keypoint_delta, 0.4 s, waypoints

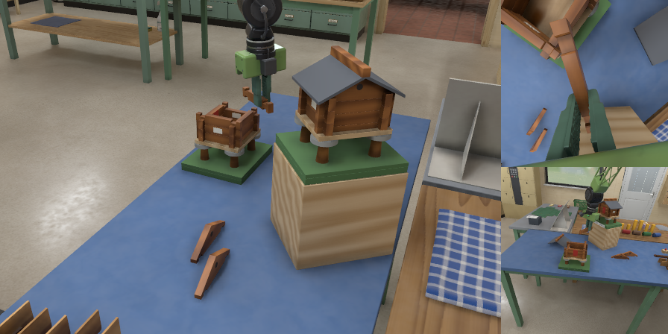R 38 465 1128, 6 100 3, 87 -7 48, 13. Base. Camera 676, 1 49 87, 100 -2 0

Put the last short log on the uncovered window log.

R479501605505499496472502498 B500501500
